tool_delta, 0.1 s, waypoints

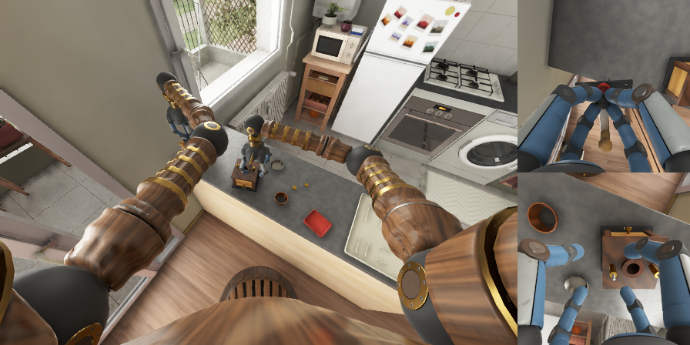R -16 770 555, 0 100 -2, -55 1 84, 88, tips 0 -54 179, 54 0 179, 0 54 179, -54 0 179. L -379 693 724, 0 100 0, 84 0 54, 17, tips 0 17 178, 18 0 178, 1 -20 179, -19 0 179. Base. Camera 1865, 0 83 56, 100 0 0

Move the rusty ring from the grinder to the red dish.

R522556501499500500499t500500500i499500500m500499500r500500500 L500500499499500500484t497490495i482495489m496535474r531491478 B500500500
